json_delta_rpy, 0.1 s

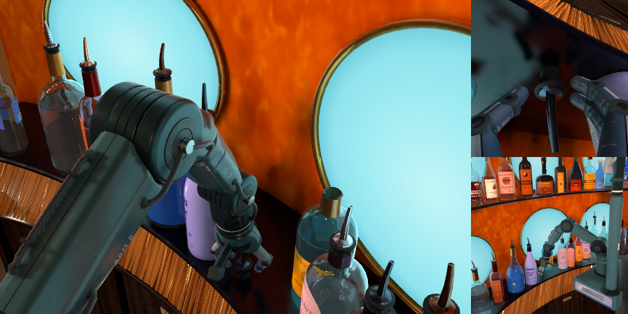R 564 83 38, 25 14 -96, -49 87 0, 41, tips 0 -28 122, 10 27 123, -10 27 123. Camera 173 -410 706, 49 65 -57, 80 -60 0

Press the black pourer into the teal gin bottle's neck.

{"arm": {"position": {"x": 0.7, "y": 0.1, "z": 0.1}, "grip": 0.37, "thumb": {"thumb_x": 0.0, "thumb_y": 2.5, "thumb_z": -0.1}, "index": {"index_x": 0.0, "index_y": -2.1, "index_z": 0.0}, "middle": {"middle_x": 0.0, "middle_y": -2.1, "middle_z": 0.0}}}
